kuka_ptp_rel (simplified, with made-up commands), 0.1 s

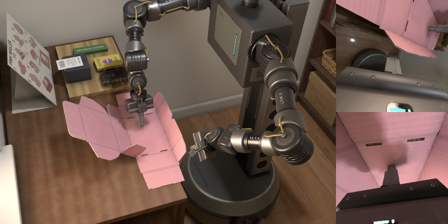R joints 87 1 -107 82 -57 0 76, 518 50 797, 3 26 -97, -100 -8 -5, 0. L joints 84 72 -124 132 -20 -14 -46, 376 265 806, 28 -57 -77, 0 -81 59, 0. Torso joints 685. Base. Camera 871 1309 2096, -26 -68 -69, -94 34 2

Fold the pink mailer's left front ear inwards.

R: PTP_REL {A1 -0.01, A2 -0.01, A3 -0.01, A4 -0.07, A5 0.01, A6 0.05, A7 -0.05}
R: GRIP(0.3)
L: PTP_REL {A1 0.32, A2 -0.69, A3 0.45, A4 -2.14, A5 -0.45, A6 2.10, A7 -0.16}
L: GRIP(0.2)
